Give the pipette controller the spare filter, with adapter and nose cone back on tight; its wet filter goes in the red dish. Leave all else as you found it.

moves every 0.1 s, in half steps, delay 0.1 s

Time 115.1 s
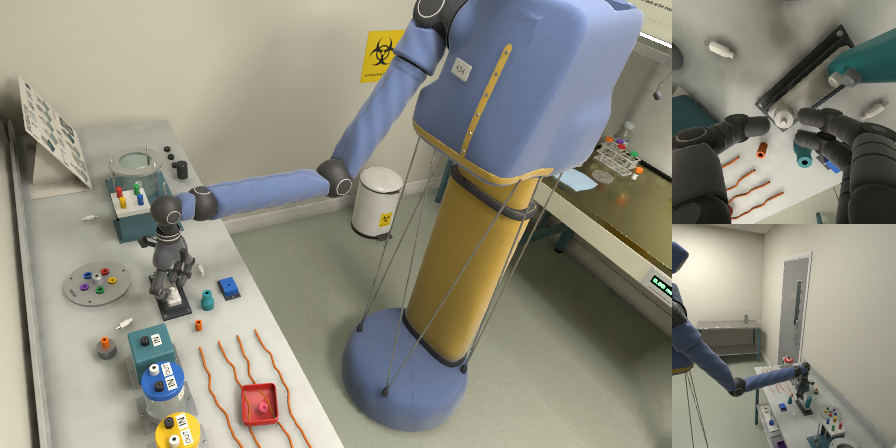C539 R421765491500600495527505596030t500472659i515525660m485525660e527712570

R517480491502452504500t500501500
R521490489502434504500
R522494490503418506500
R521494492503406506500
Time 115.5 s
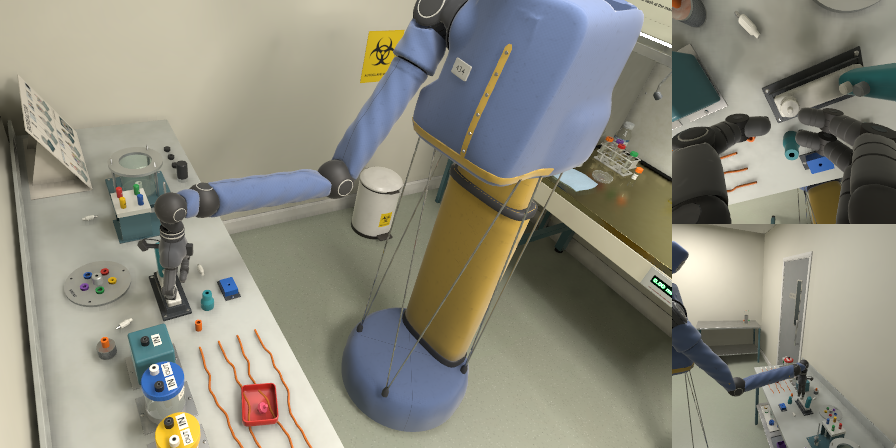C539 R425762489498600496481504598030t500473659i515525660m485526660e529712569

R519496491503402506500
R517496491503400506500
R514498492503400506500
R512498491501400505500e484482479
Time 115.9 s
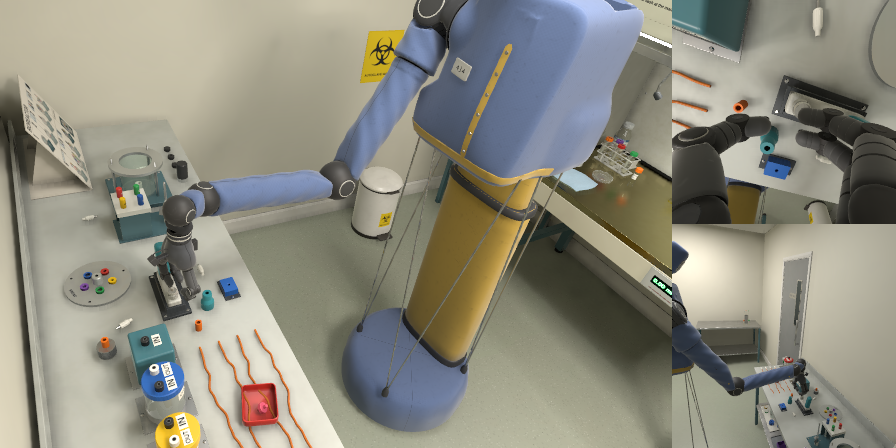C539 R428762487496600496419499559030t500473659i515525660m485526660e529712568

R511496490502400504500e481478477
R508494491502400504500e478478478
R508496491504400505500e476478481
R509496489501400505500e473474479
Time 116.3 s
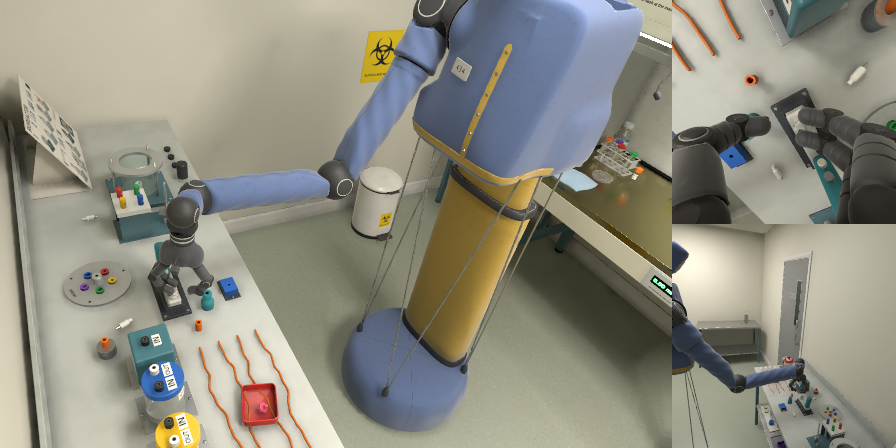C539 R429762485495600495401494488030t500473659i515525660m485526660e527709563

R510496487502402504500
R511496486502402504500
R511498486502406504500
R511496486503410502500e476476486
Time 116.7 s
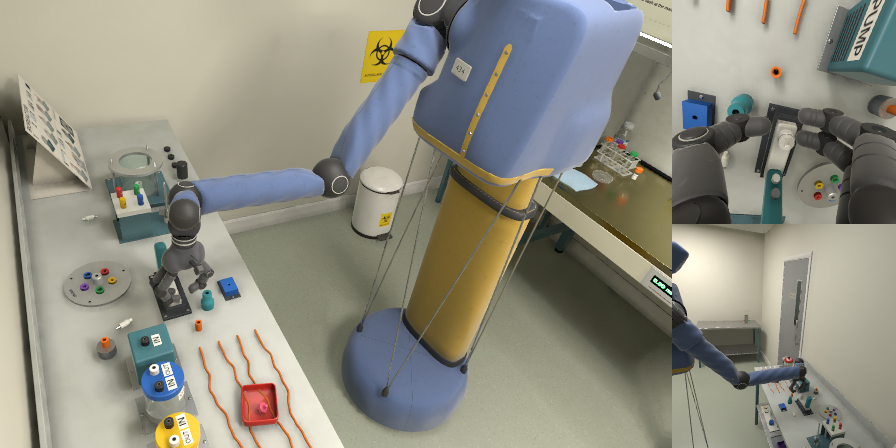C539 R431762482496600492435491425030t500473659i515525660m485526660e523704559

R513496487503412502500e484482488
R514496485501414503500e487486490
R513496487501414503500e485488494
R514498485502412501500e488488493
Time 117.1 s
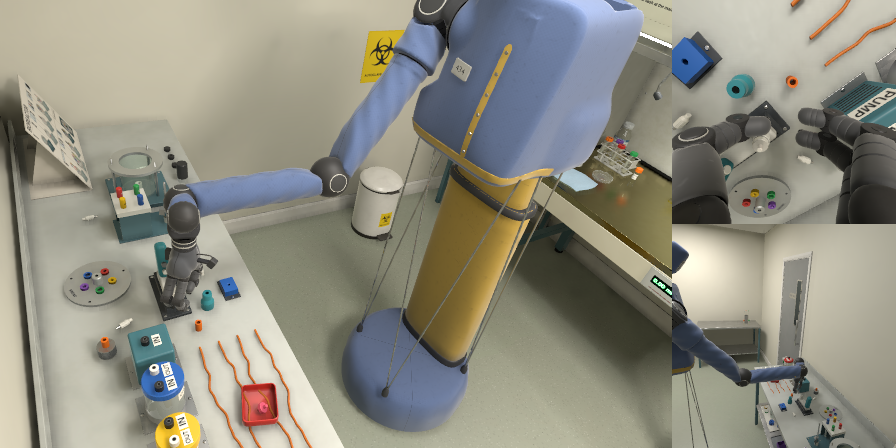C539 R433762479499600492494492401030t500473659i515525660m485526660e523701555

R516498484502412501500e487486490
R517500487501414503500e488488493
R517500487501414503500e489490496
R517502487503412502500e488490497
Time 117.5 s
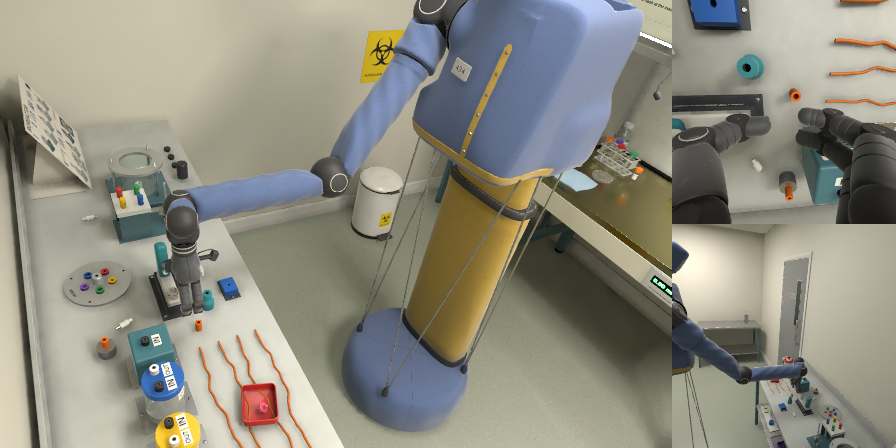C539 R436763476503600493555493417030t500473659i515525660m485526660e523699552

R520502486502412501500e488490497
R522504487502412501500e488492500
R523510488502410501500e486492504
R522514490502410501500e483496509
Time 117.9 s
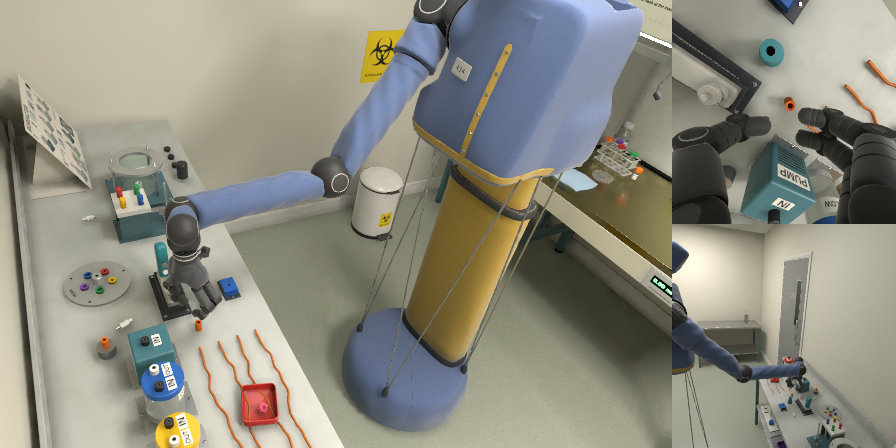C539 R440765473506600498595494468030t500473659i515525660m485526660e523698550

R519520491500414500500e482500515
R516526493500430500500e482504522
R510528499500456500500e479504524
R504520500500478500500e478500522
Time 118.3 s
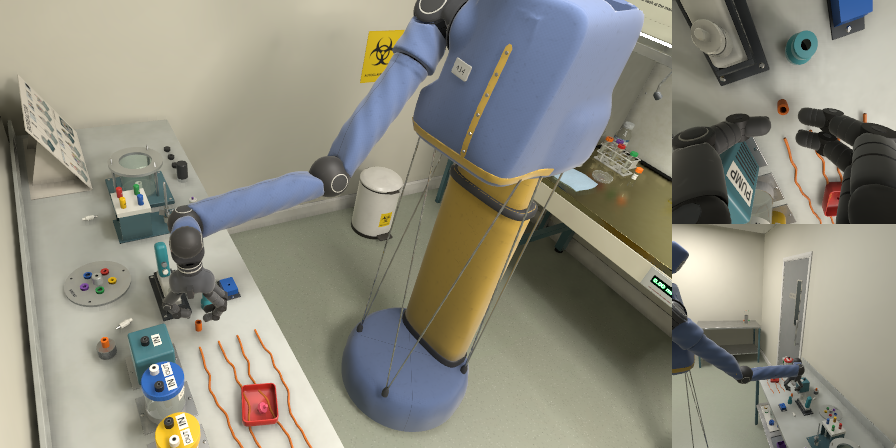C539 R442771472506600502598494518030t500473659i515525660m485526660e521699553

R504508500e480496514
hold
hold
R503496499
